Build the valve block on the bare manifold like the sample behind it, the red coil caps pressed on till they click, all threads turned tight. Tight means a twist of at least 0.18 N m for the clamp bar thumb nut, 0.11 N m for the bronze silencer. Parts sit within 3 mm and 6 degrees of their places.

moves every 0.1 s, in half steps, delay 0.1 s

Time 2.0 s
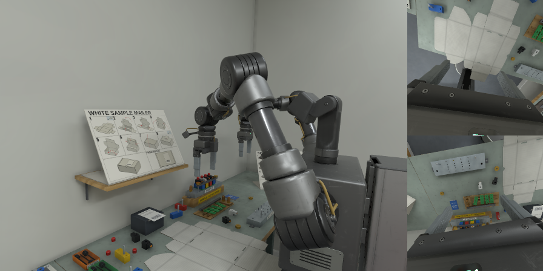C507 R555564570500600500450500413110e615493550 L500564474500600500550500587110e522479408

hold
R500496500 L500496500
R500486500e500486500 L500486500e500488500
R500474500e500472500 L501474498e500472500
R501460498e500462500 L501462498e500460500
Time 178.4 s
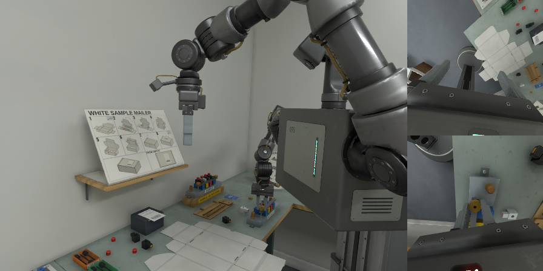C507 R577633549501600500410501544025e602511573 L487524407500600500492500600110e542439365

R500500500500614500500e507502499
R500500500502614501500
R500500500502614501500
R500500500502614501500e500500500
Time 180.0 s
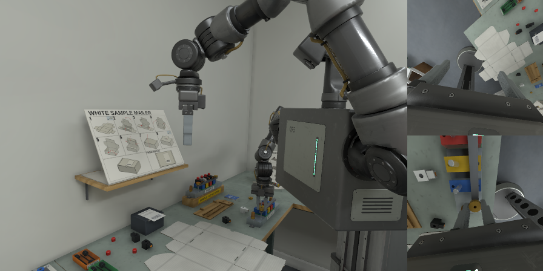C507 R577633549501600500581500442025e604512573 L487524407500600500492500600110e542439365

R500500500500614500500
R500500500500614500500e503504499
R500500500500614500500
R500500500501616498500e504502500
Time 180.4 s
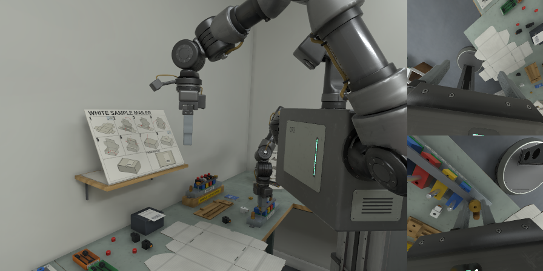C507 R577633549501600500513500401025e605512573 L487524407500600500492500600110e542439365

R500500500501616498500
R500500500502614501500
R500500500502614501504e503502499
R500500500502616501500
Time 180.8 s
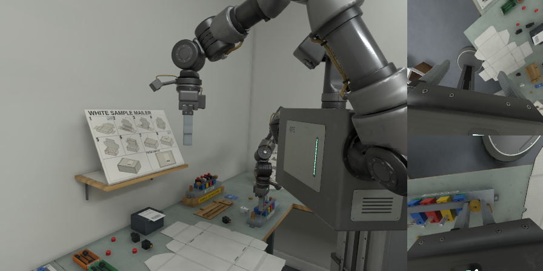C507 R577633549501600500436500423024e605512573 L487524407500600500492500600110e542439365

R500500500503608499500e507506499
R500500500503568499500
R500500500500526500500
hold
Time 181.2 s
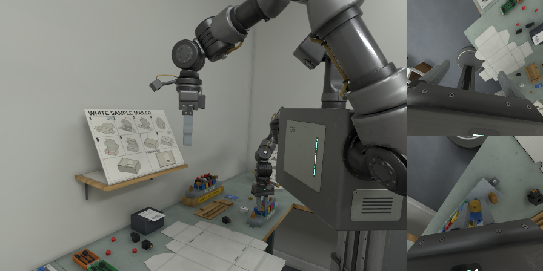C507 R577633549501600500403501475024e606513573 L487524407500600500492500600110e542439365

hold
hold
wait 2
R500500500500454500512
R500500500500408500500
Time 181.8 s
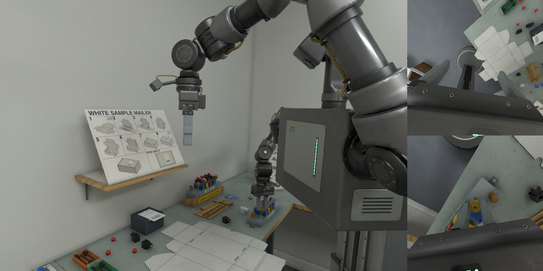C507 R577633549501600500404501472024e606513573 L487524407500600500492500600110e542439365

R500500500500388500500e493500501
R500500500500386500500
R500500500500384500500e500500500
R501500498498386499500
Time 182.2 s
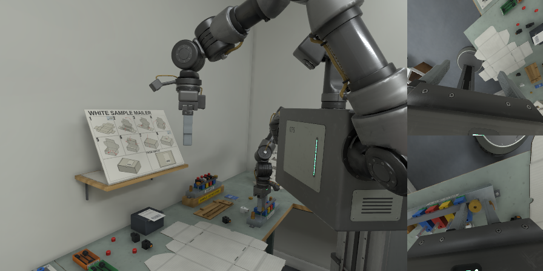C507 R577633549501600500453501412036e605512573 L487524407500600500492500600110e542439365

R501500498498386499500
R500500500500386500500e500502500
R500500500500384500500
R500500500500384500500
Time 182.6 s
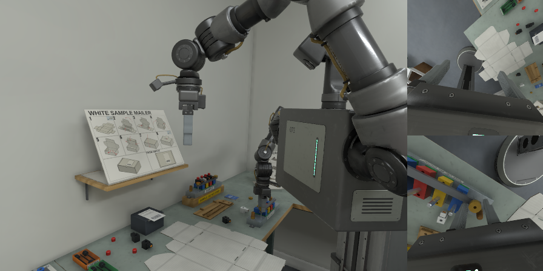C507 R577633549501600500533500405036e604512573 L487524407500600500492500600110e542439365

R500500500498384499500e497498501
R500500500498386499500
R500498500499386502500
R501498498499386502500e498500499
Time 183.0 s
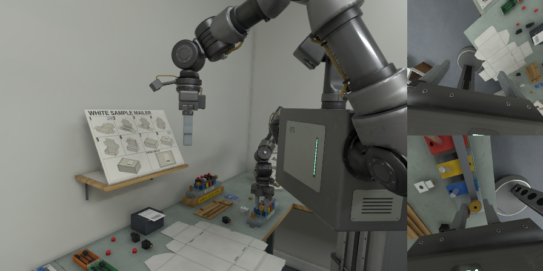C507 R577633549501600500592499461036e603511573 L487524407500600500492500600110e542439365

R500500500500386500500
R500500500500386500500e496504500
R500500500500386500500
R501500498498384499500e504500500
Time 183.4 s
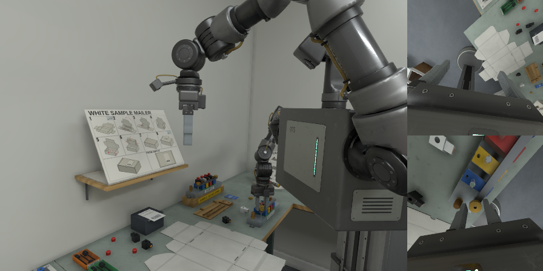C507 R577633549501600500591499541036e603511573 L487524407500600500492500600110e542439365

R501500498498386499500
R500500500500386500500
R500498500499386502500e498498499
R500498500498384499500
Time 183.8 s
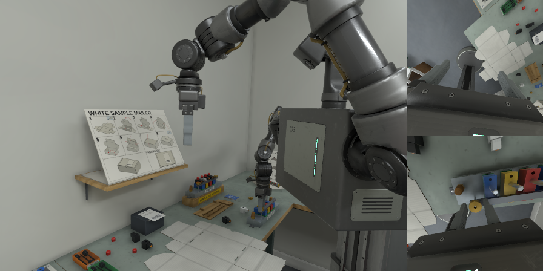C507 R577633549501600500531499595036e602511574 L487524407500600500492500600110e542439365

R500500500498386499500e500502500
R500500500500386500500
R500500500499386502500
R501500498497386501500e500498500
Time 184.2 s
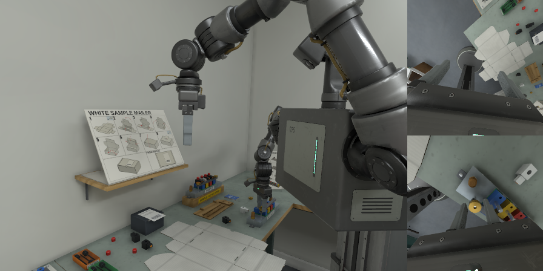C507 R577633549501600500451500587036e602511574 L487524407500600500492500600110e542439365

R500500500498386499500
R500500500500394500482
R500500500500430500500e500500500
hold
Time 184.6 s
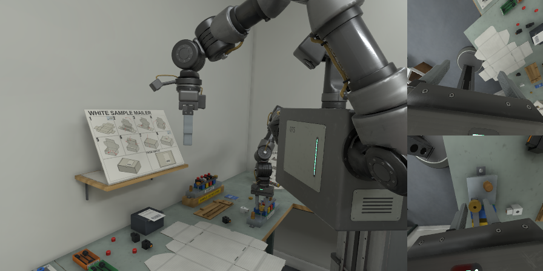C507 R577633549501600500404501529036e601511574 L487524407500600500492500600110e542439365

hold
hold
hold
R500498500500508500494
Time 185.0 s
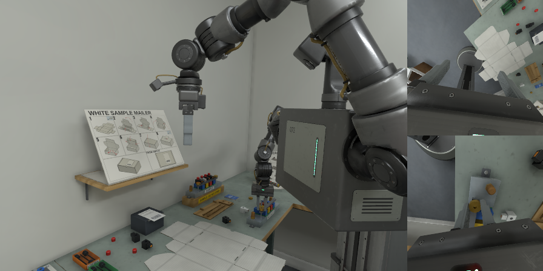C507 R577633549501600500403501524024e601511574 L487524407500600500492500600110e542439365

R500498500500546500500
R500498500500588500500
R500498500502610501500e507500499
R500498500502614501500
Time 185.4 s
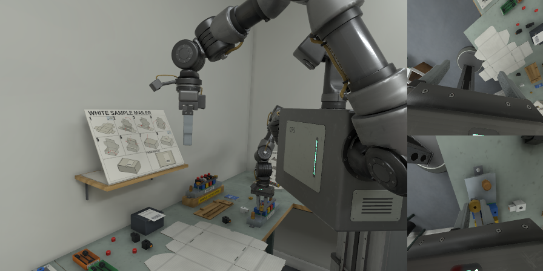C507 R577633549501600500428501569024e601511574 L487524407500600500492500600110e542439365

R500498500502614501500e505504498
R500498500502614501500
R500498500503614499500e507502499
R500498500503614499500
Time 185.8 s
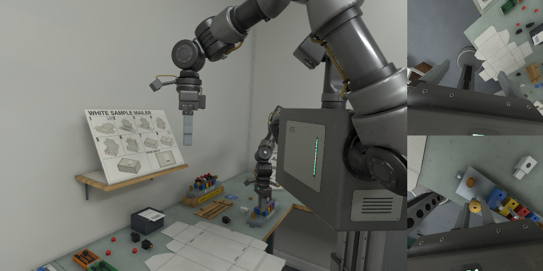C507 R577633549501600499502501600024e602511573 L487524407500600500492500600110e542439365

R500498500503614499500
R500500500503614499500e504502500
R500500500503616499500
R500500500503614499500
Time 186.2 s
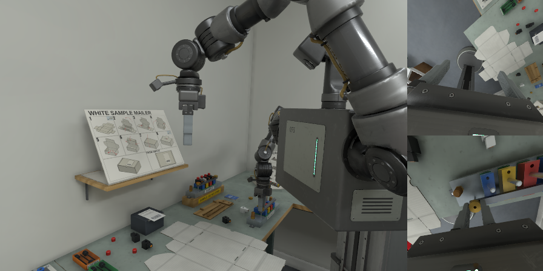C507 R577633549501600499575500566024e604511573 L487524407500600500492500600110e542439365

R500500500503614499500e500504500
R500500500503614499500
R500500500503616499500
R500500500501616498500e497502501
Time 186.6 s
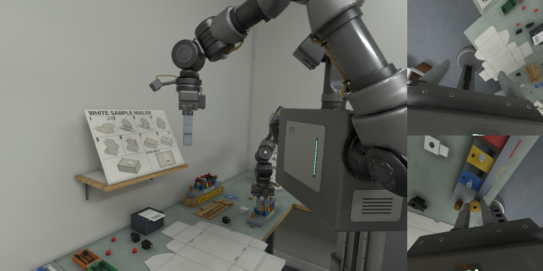C507 R577633549500600500599500490024e604512573 L487524407500600500492500600110e542439365

R500500500501614498500
R500500500501614498500e504502500
R500500500501616498500
R500500500501616498500
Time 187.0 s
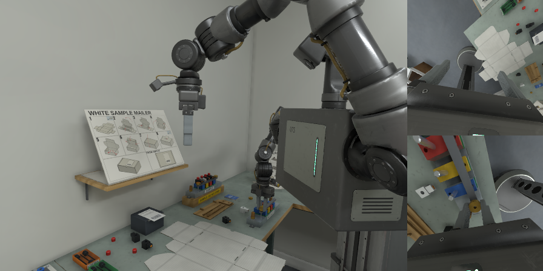C507 R577633549500600500560500420024e605512573 L487524407500600500492500600110e542439365

R500500500501614498500e497502501
R500500500501616498500
R500500500501614498500e504502500
R500500500500614500500
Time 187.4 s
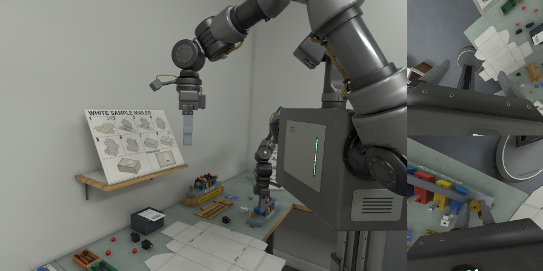C507 R577633549501600500481500402024e605512573 L487524407500600500492500600110e542439365

R500500500502614501500
R500500500503616499500e504500500
R500500500503616499500
R500500500503608499500
